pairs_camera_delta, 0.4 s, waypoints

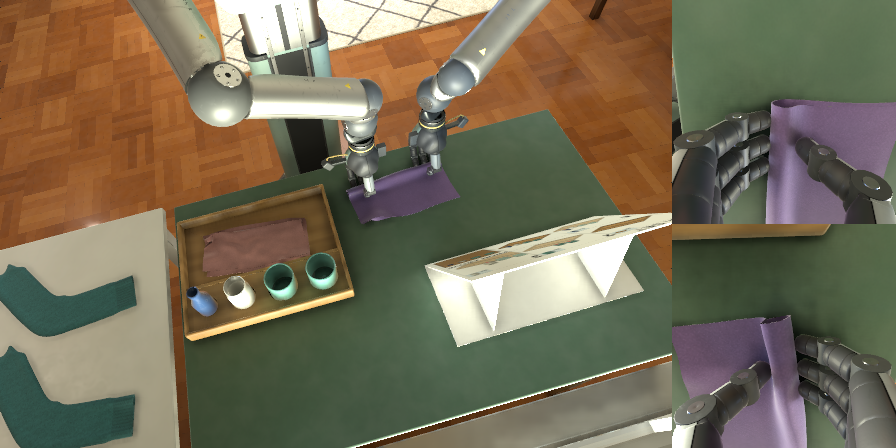R 73 -96 1102, 10 54 83, -30 -78 55, 21, tips 0 -20 145, 23 18 147, 0 19 147, -23 19 146. L 237 -153 1117, 11 54 84, 29 79 -54, 20, tips 0 19 145, 23 -19 147, 0 -19 146, -23 -19 146. Base. Camera 933, -9 -49 -87

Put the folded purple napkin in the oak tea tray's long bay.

R: position x=+1 y=+3 z=+0 rotation rx=-0.3 ry=+0.0 rz=+0.1 grip=-19 thumb thumb_x=+0 thumb_y=+12 thumb_z=-4 index index_x=+0 index_y=-6 index_z=-2 middle middle_x=+0 middle_y=-7 middle_z=-2 ring ring_x=+0 ring_y=-7 ring_z=-2 | L: position x=+2 y=+4 z=-1 rotation rx=-0.6 ry=+0.0 rz=-0.1 grip=-17 thumb thumb_x=+0 thumb_y=-10 thumb_z=-4 index index_x=+0 index_y=+7 index_z=-2 middle middle_x=+0 middle_y=+6 middle_z=-2 ring ring_x=+0 ring_y=+6 ring_z=-2 | base forward=+0 left=+0 turn_left=+0.0
